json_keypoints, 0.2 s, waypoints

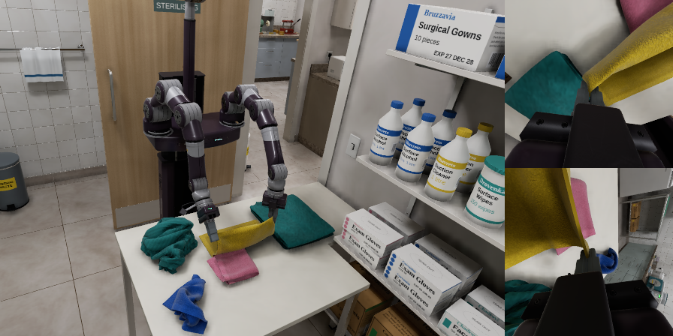R 583 -143 920, 74 0 -67, 67 0 74, 4. L 576 132 923, 7 0 -100, -71 -71 -5, 7. Base. Camera 1498 -624 1815, -73 49 -48, 51 86 10
{"right": {"points": [494.0, -143.2, 1000.7, 575.1, -143.4, 911.5, 591.1, -143.4, 929.3]}, "left": {"points": [567.0, 132.2, 1042.6, 566.3, 122.6, 922.2, 585.3, 141.7, 923.6]}, "base": [0.0, 0.0, 0.000]}

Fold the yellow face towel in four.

{"right": {"points": [471.4, -140.1, 1001.4, 553.0, -140.1, 912.9, 566.5, -139.9, 927.6]}, "left": {"points": [547.8, 135.3, 1048.1, 544.4, 126.1, 927.8, 562.7, 144.4, 928.7]}, "base": [-0.1, 0.0, 0.000]}
